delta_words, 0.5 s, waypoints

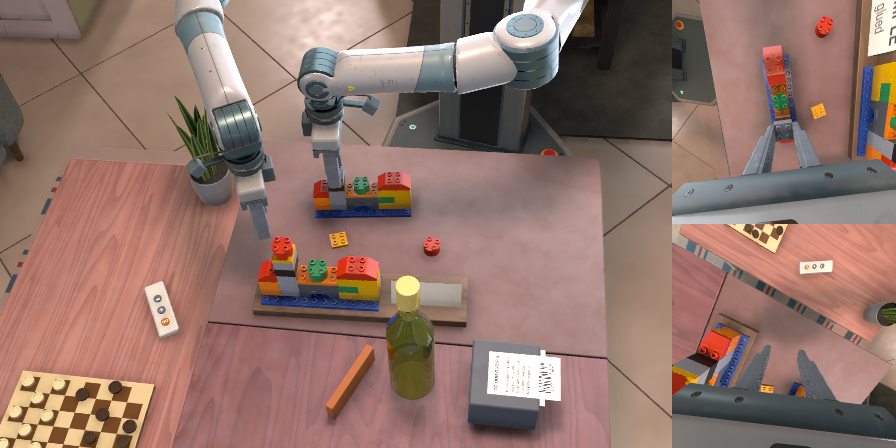R -261 1241 955, 0 100 0, -19 0 98, 50. L -120 1224 1045, 0 100 0, -5 0 -100, 31. Base. Camera 1323, -8 80 60, 100 10 0

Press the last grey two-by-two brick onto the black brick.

R near 1 L up 2 near 1 tipaway 0 open 19 B500500500
